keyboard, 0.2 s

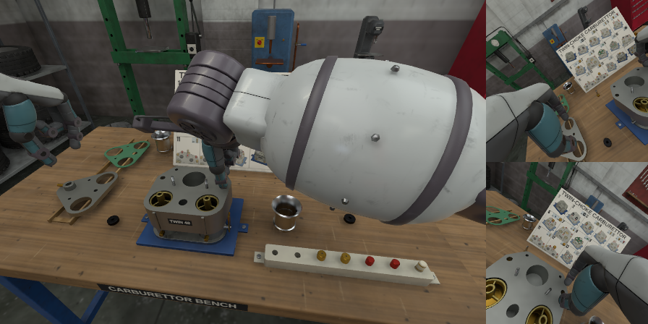R -44 315 388, 1 100 4, 12 -4 99, 9, tips 22 37 153, 24 78 155, 9 56 88. L -369 240 383, -1 100 0, -19 0 -98, 23, tips 21 -28 154, 23 -88 155, 8 -54 93. Camera 1284, -1 59 81, 100 1 0

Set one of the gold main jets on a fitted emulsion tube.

R> x1 thumb -1 1 0 middle -1 0 3
